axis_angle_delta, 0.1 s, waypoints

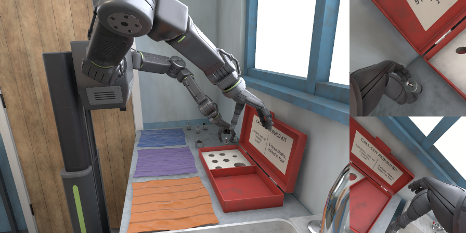R 485 -298 284, 0 0 -100, 100 0 0, 81, tips 13 -10 103, 18 89 104, 3 90 105, -11 90 102, -24 88 86. L 566 165 46, 0 0 -100, -100 0 0, 38, tips 13 -14 104, 20 -65 105, 5 -65 106, -8 -33 56, -18 -33 50. Base. Camera 218 -917 514, 8 96 -28, 99 -10 -5

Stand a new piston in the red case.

right position: 0.0 -0.1 0.0; rotation: -0.64 -0.77 0.07 0.1
left position: 0.0 0.0 -1.5; rotation: 0.00 -1.00 -0.03 0.2; gripper: 3.8; thumb: 0.0 -0.1 0.0; index: 0.0 0.0 0.0; middle: 0.0 0.0 -0.1; ring: 0.0 0.0 0.1; little: 0.0 0.1 0.0
